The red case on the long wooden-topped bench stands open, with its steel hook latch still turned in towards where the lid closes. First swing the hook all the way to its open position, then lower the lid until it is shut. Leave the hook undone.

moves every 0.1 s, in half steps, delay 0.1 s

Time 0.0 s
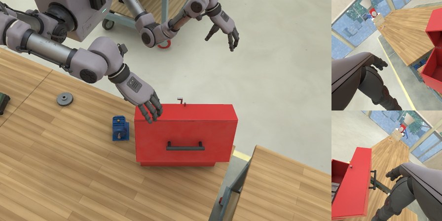C557 R484691373500600500591500458096t515488623i526605624m505606625r484606622l460602603e384622391 L560714470500600500409500542096t515512623i526395624m505394625r484394622l460398603e488726492

hold
Lm500502500
Lm500519499r501511501l500502501
Lm500544485r504542494l505524507
Lm500554462r505562467l511553495
Li500501500m500539457r503549448l512559467
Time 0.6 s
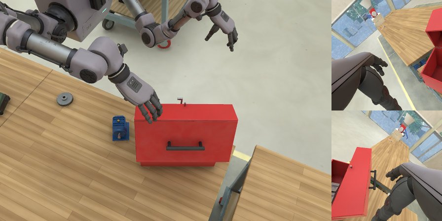C557 R484691373500600500591500458096t515488623i526605624m505606625r484606622l460602603e384622391 L560714470500600500409500542085t515512623i526395624m505430616r487425619l464415609e488726492

Lm500516470r501520459l507536454
Lm500504488r500503481l501509467
Li500499500m500501494r500501493l499498486
Lm500500496r500500495l500499494
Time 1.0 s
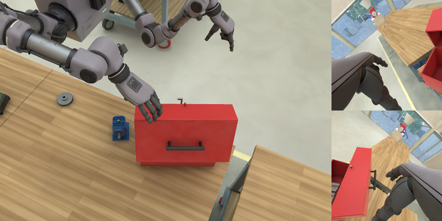C557 R484691373500600500591500458096t515488623i526605624m505606625r484606622l460602603e384622391 L560714470500600500409500542071t515512623i526396624m505456578r489460571l473463564e488726492

L499504498498502501500
L497512499496504500500
L494524497490510503500r500500499
L488538495484516505500
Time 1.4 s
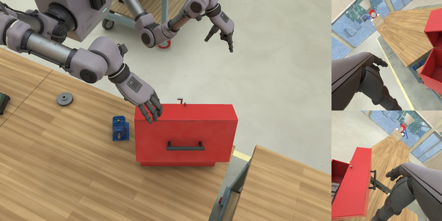C557 R484691373500600500591500458096t515488623i526605624m505606625r484606622l460602603e384622391 L560716470500600498410501544072t515512623i526395625m505456575r489460567l473462560e488727492

L482550492480522505500
L474560492475526505500
L467564492474530506500
L464568494474532506500
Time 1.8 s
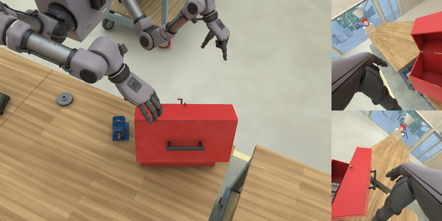C557 R484691373500600500591500458096t515488623i526605624m505606625r484606622l460602603e384622391 L555726467495598483419505558072t515512623i526395625m505456575r489460566l473462560e485736497

L461568493475532508500
L458568492475530508500
L451570492475530508500
L446568490474532506500
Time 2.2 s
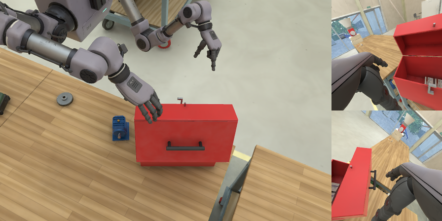C557 R484691373500600500591500458096t515488623i526605624m505606625r484606622l460602603e384622391 L547740465485594469433513573072t515512623i526395625m505456575r489460566l473462560e480749508

L443568490474532506500
L441568491474530506500
L436572489474530506500
L430572488474530506500
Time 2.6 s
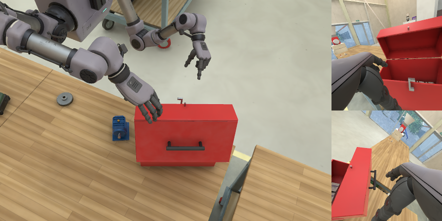C557 R484691373500600500591500458096t515488623i526605624m505606625r484606622l460602603e384622391 L534754462473586457450525583072t515512623i526395625m505456575r489460566l473462560e471759520

L425574484471528506500
L421576480470528504500
L421572480472524503500
L428564480474522504500
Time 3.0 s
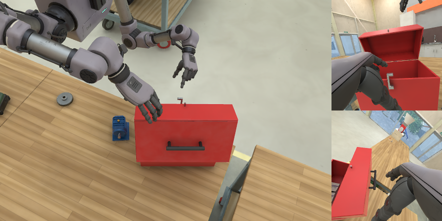C557 R484691373500600500591500458096t515488623i526605624m505606625r484606622l460602603e384622391 L518768458461576447466541585072t515512623i526395625m505456575r489460566l473462560e459766529

L445550486479516503500
L463534489485510502500
L481518495
hold
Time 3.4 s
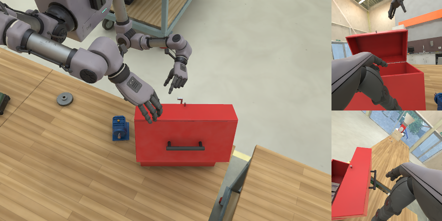C557 R484691373500600500591500458096t515488623i526605624m505606625r484606622l460602603e384622391 L507777455455568442473552581072t515512623i526395625m505456575r489460566l473462560e451768532

hold
hold
L505504497
L511512491
L522522482
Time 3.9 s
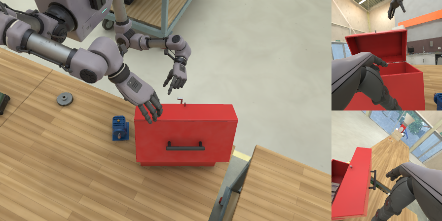C557 R484691373500600500591500458096t515488623i526605624m505606625r484606622l460602603e384622391 L507778455454568442473552581072t515512623i526395625m505456575r489460566l473462560e450768532

L532526479
L539518484501498497500
L540506493
L538498498503498498500
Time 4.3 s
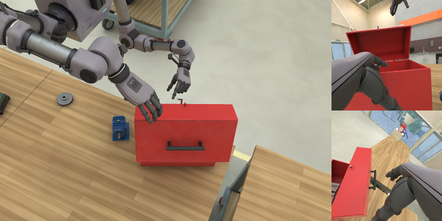C557 R484691373500600500591500458096t515488623i526605624m505606625r484606622l460602603e384622391 L513782451455568442473552581072t515512623i526395625m505456575r489460566l473462560e457767530

L540496502
L547498500503496498500
L549502501i500496499
L545508501503494501500i500495498
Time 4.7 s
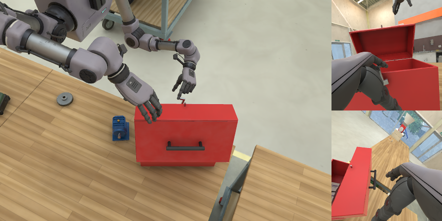C557 R483691373500600500591500458096t515488623i526605624m505606625r484606622l460602603e384622391 L520782451455569443475551582070t515512623i526398626m505456575r489460566l473462560e464765530

L543514502505494501500
L536524502
L532532502i500495498
L522538501505496501500
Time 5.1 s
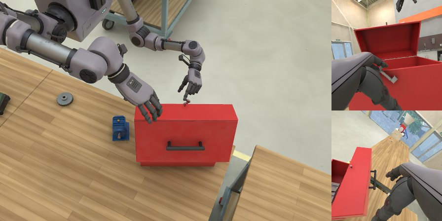C557 R484691373500600500591500458096t515488623i526605624m505606625r484606622l460602603e384622391 L527785451456570444474550583071t515512623i526397625m505456575r489460566l473462560e470763531

L514538501
L509542499505496501500
L503540501i500498499
L501534502504496500500i500501500
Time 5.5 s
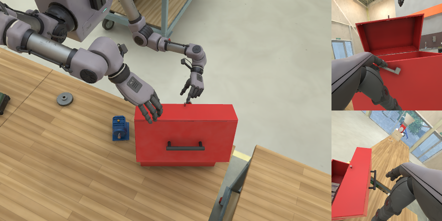C557 R484691373500600500591500458096t515488623i526605624m505606625r484606622l460602603e384622391 L530792452456571444474549583072t515512623i526394624m505456575r489460566l473462560e474762531

L500532500
L499524498i499505502
hold
Li499507503
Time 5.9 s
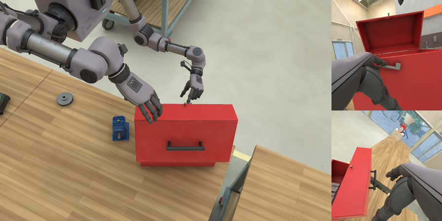C557 R484691373500600500591500458096t515488623i526605624m505606625r484606622l460602603e384622391 L530795452457570443473550582074t515512623i526391623m505456575r489460566l473462560e474762531

Li499508503
Li499509503
L497514499i499510504
L497518499i499511504
L499520498i499513504
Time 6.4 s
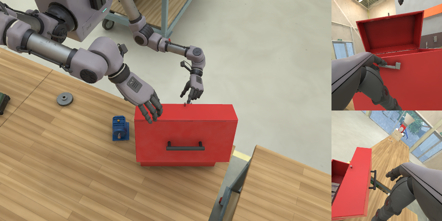C557 R484691373500600500591500458096t515488623i526605624m505606625r484606622l460602603e384622391 L530796452458570443473551582074t515512623i526390623m505456575r489460566l473462560e474762531

L499520498i499513504
L497518499i499514504
Li498515505
Li498516505
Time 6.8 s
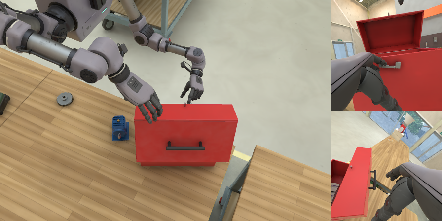C557 R484691373500600500591500458096t515488623i526605624m505606625r484606622l460602603e384622391 L530797452458570442473551582074t515512623i526390623m505456575r489460566l473462560e474762531

Li498517505
L496516500t500498500i499513504
L494508506t500495501i499511503
L494496513508500502500t500492501i499513503
L493472523505502501500t500491501i498516503
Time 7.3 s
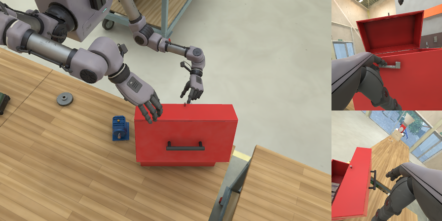C557 R484691373500600500591500458096t515488623i526605624m505606625r484606622l460602603e384622391 L530796452458570443473551582070t515508624i526391623m505456575r489460566l473462560e474762532

L495444531502502499500t500490500i498517502
L508416518506504499500t500490500i499512500
L525400499511504498500t500489500i499511500
L540396481518504499500t500489500i499510500
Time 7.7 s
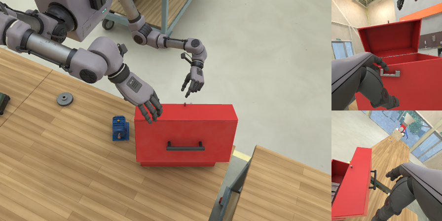C557 R484691373500600500591500458096t515488623i526605624m505606625r484606622l460602603e384622391 L531784457457572446475548584047t515496624i524412626m505456575r489460566l473462560e472763535

L545400471522502498500t500489500i499510500
L548398467522502498500t500497500i500503500
L545400471522500498500t500490499i499510499m500500498r500500498l500500498
L542400473521498497500t500501500i500502500m500500499r500499500l500500499
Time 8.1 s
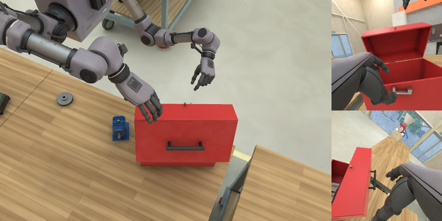C557 R484691373500600500591500458096t515488623i526605624m505606625r484606622l460602603e384622391 L540763452457580458477536590032t515486624i523422626m505456575r489460566l473462560e483755525

L541398471521498497500t500499500i500502500r500500501l500500501
L541396471521498497500t500499500i500503500r500500501l500500501
L539398472523496496500t500488499i499512498m500500498r500500498l500500499
L537398471522494494500t500498500i500499500m500500501r500501500l500500499
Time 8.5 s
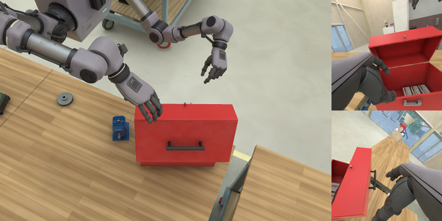C557 R484691373500600500591500458096t515488623i526605624m505606625r484606622l460602603e384622391 L549742446459586470476522594025t515482624i523428625m505456573r489460566l473462560e495741513

L535396472522494494500r500500501l500500501
L532406476520494495500l500500501
L524418481516494495500
L513446487511496496500t500501500
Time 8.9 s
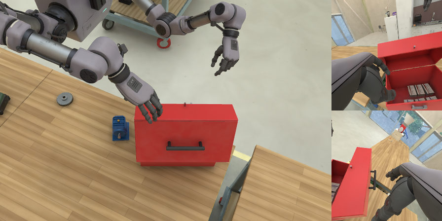C557 R484691373500600500591500458096t515488623i526605624m505606625r484606622l460602603e384622391 L556722442463591481472508596025t515481624i523426625m505456574r489460566l473462560e503721504

L508464493508498498500
L505484497
hold
hold
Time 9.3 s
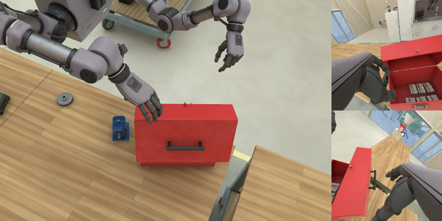C557 R484691373500600500591500458096t515488623i526605624m505606625r484606622l460602603e384622391 L557716441464592485471504596025t515481624i523425625m505456574r489460566l473462560e506712501

hold
B501498496
B504492484
B509483467
B514474450
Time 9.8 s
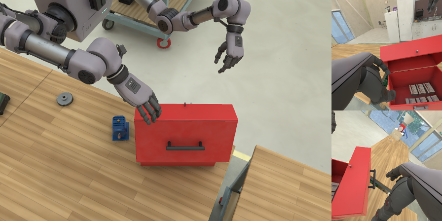C557 R482691371500600500590500457096t515488623i526605624m505606625r484606622l460602603e382622390 L557716438464592486472504596025t515481624i523425625m505456574r489460566l473462560e506712498

B517467438
B517464432
B518462429
B517464433
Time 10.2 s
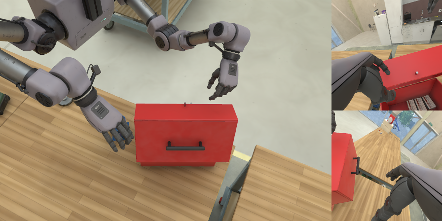C557 R459691347500600500582500442096t515488623i526605624m505606625r484606622l460602603e364622382 L544716400463592492488504599025t515481624i523425625m505456574r489460566l473462560e503712469

B515470443
B511476455
B507486473
hold
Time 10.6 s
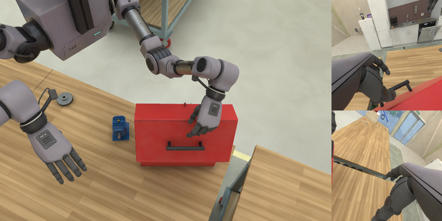C557 R431690326500600500571500429096t515488623i526605624m505606625r484606622l460602603e343622377 L523716364462592498505504600025t515481624i523425625m505456574r489460566l473462560e496712438

hold
L501500502
hold
hold
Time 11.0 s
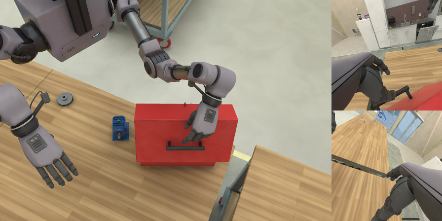C557 R428691324500600500570500428096t515488623i526605624m505606625r484606622l460602603e341622377 L521716361462592499507504600025t515481624i523425625m505456574r489460566l473462560e495712436

hold
L501506497502500499500
L504512495506498499500
L508524490511496496500
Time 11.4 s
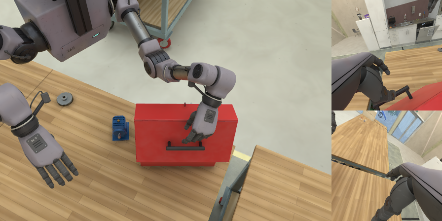C557 R428691324500600500570500428096t515488623i526605624m505606625r484606622l460602603e341622377 L521717361462592500507503600025t515481624i523425625m505456574r489460566l473462560e495712436

L511534487517496493500
L511548484522496490500
L511554484525494487500
L510554485523494488500
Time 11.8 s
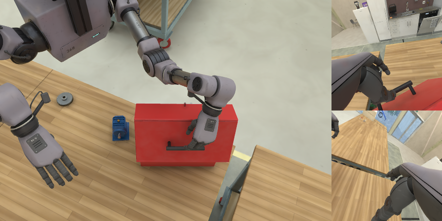C557 R428691324500600500570500428096t515488623i526605624m505606625r484606622l460602603e341622377 L524724358466594511504490599025t515481624i523425625m505456574r489460566l473462560e494707433

L507544489519494489500
L508530493513496490500
L504520495508498493500
hold
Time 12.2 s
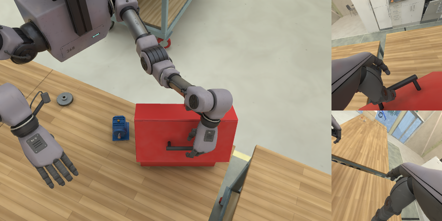C557 R428691324500600500570500428096t515488623i526605624m505606625r484606622l460602603e341622377 L526733357472594522499477597025t515481624i523425625m505456574r489460566l473462560e492701431

hold
L500500500499500498500
hold
hold
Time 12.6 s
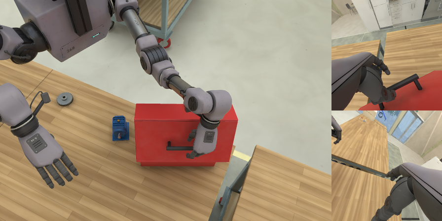C557 R428691324500600500570500428096t515488623i526605624m505606625r484606622l460602603e341622377 L526733357473594522499477597025t515481624i523425625m505456574r489460566l473462560e492700430

L498508501t500499500i500501500
L495518503t500495500i500504500
L491530508503500501500
L491536508t500496500i500504500
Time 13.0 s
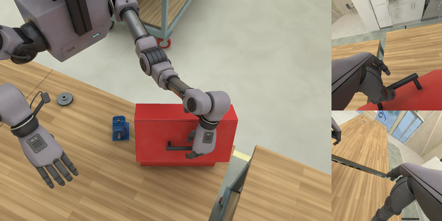C557 R428691324500600500570500428096t515488623i526605624m505606625r484606622l460602603e341622377 L525736357473594522499477597021t515478624i523428625m505456574r489460566l473462560e491703431

L492534507503500501500t500497500i500504500
L494526506t500497500i500504500
L498512504t500497500i500504500
Lt500496500i500504500
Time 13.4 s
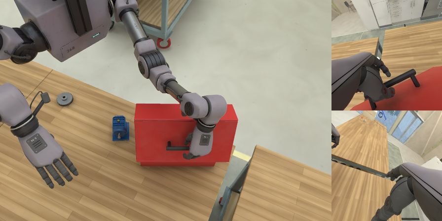C557 R428691324500600500570500428096t515488623i526605624m505606625r484606622l460602603e341622377 L524742358473593523499475597015t515474624i522433625m505456574r489460566l473462560e489708431

Lt500496500i500504500
Lt500496500i500504500
Lt500496500i500505500
Lt500501500i500505500
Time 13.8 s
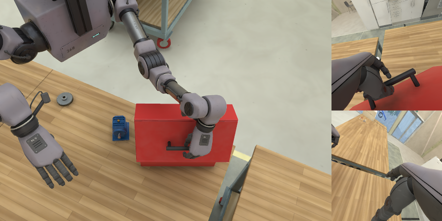C557 R428691324500600500570500428096t515488623i526605624m505606625r484606622l460602603e341622377 L523742359473593523499475597008t515470624i522438626m505456574r489460566l473462560e489709431

Li500505500
Li500505500
Lt500499500i500502500
Lt500489497i499510496m500500498r500500498l500500499
Lt502479493i499519490m500500497r500500497l500500497
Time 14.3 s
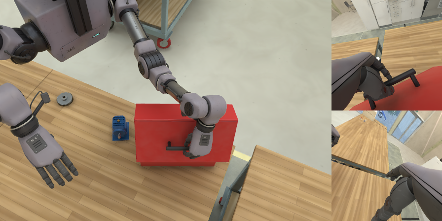C557 R428691324500600500570500428096t515488623i526605624m505606625r484606622l460602603e341622377 L524742358473593523499475597006t515471624i521443626m505456574r489460566l473462560e489709431

Lt503473490i498526486m500500497r500500497
Lt503474490m500500497r500500497l500500497
Lm500500497r500500497
Lm500500497r500500497l500500498
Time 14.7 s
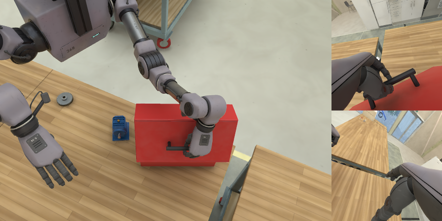C557 R428691324500600500570500428096t515488623i526605624m505606625r484606622l460602603e341622377 L523742359473593523499475597003t515468624i521444625m505456570r489460562l473462556e489709431

L501498502m500500497r500500497l500500498
hold
Lm500500497r500499497l500499498
hold
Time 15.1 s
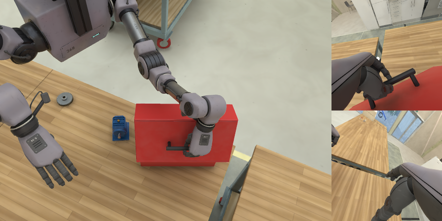C557 R428691324500600500570500428096t515488623i526605624m505606625r484606622l460602603e341622377 L523742359473593523499475597003t515467624i521444625m505456567r489460559l473462554e489709431

Lm500500497l500499498
L501498502m500499498r500499499
L501494506497502499500
L502490515493502500500m500499499r500499499l500499499
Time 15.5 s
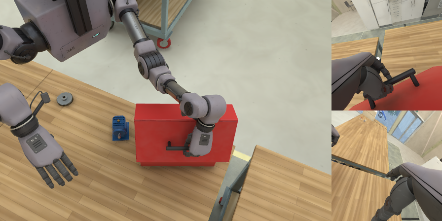C557 R428691324500600500570500428096t515488623i526605624m505606625r484606622l460602603e341622377 L523742359473593523499476597003t515467624i521444625m505455564r488458557l473461552e489709431

L501486525487500501500
L503482536480500502500
L502480547476502503500
L502480559470502501500
